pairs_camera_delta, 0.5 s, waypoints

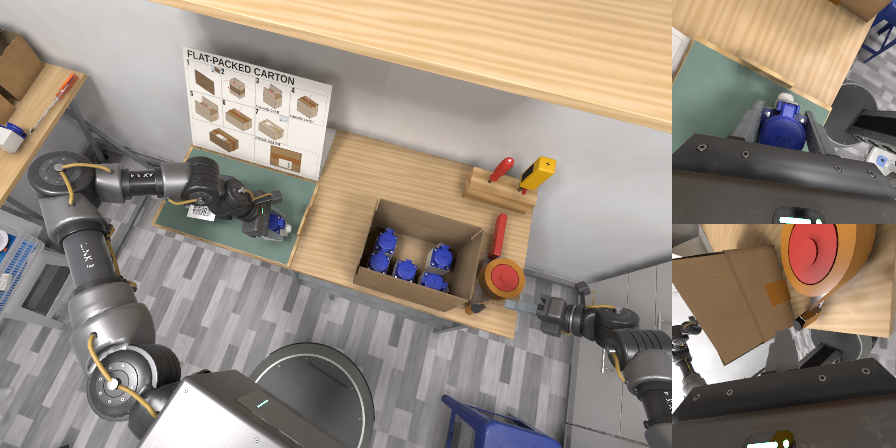R 425 197 907, -70 -8 71, 58 51 64, 0. L -157 5 1025, 44 32 84, -5 94 -33, 54. Base. Camera 1046, 1 -33 -94

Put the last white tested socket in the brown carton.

R: position x=+0 y=+1 z=+0 rotation rx=-0.1 ry=-0.1 rz=+0.1 grip=+1 | L: position x=+17 y=-10 z=-86 rotation rx=+0.0 ry=+0.0 rz=+0.1 grip=-10 | base forward=+0 left=+0 turn_left=+0.0
